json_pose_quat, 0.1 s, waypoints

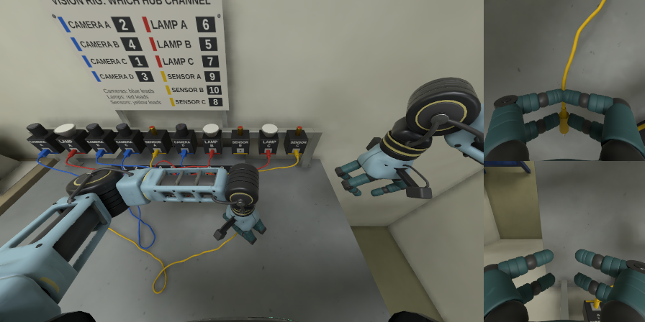R 353 -289 234, 0 1 -100, 0 100 1, 25, tips 19 -21 109, 19 21 109, -19 21 109, -19 -20 109. L 319 -4 81, -1 0 -100, 67 74 -1, 0, tips 19 4 106, 19 -6 108, -19 -12 108, -19 11 107. Base. Head 0 47. Camera 133 -2 574, 68 0 -73, 0 -100 0
{"right": {"position": [0.353, -0.289, 0.234], "rotation": [0.001, 0.000, -1.000, -0.004], "gripper": 0.025, "thumb": [0.019, -0.021, 0.109], "index": [0.019, 0.021, 0.109], "middle": [-0.019, 0.021, 0.109], "ring": [-0.019, -0.020, 0.109]}, "left": {"position": [0.319, -0.004, 0.081], "rotation": [0.006, -0.357, -0.934, 0.003], "gripper": 0.000, "thumb": [0.019, 0.004, 0.106], "index": [0.019, -0.006, 0.108], "middle": [-0.019, -0.012, 0.108], "ring": [-0.019, 0.011, 0.107]}, "base": [0.000, 0.000, 0.000], "head": [0.000, 0.815]}

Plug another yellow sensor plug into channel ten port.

{"right": {"position": [0.353, -0.289, 0.235], "rotation": [0.001, 0.000, -1.000, -0.003], "ring": [-0.019, -0.021, 0.109]}, "left": {"position": [0.417, 0.030, 0.038], "rotation": [-0.008, -0.047, -0.999, 0.000], "thumb": [0.019, -0.006, 0.098], "index": [0.019, 0.009, 0.093], "middle": [-0.019, 0.005, 0.094], "ring": [-0.019, -0.005, 0.094]}, "head": [0.005, 0.814]}
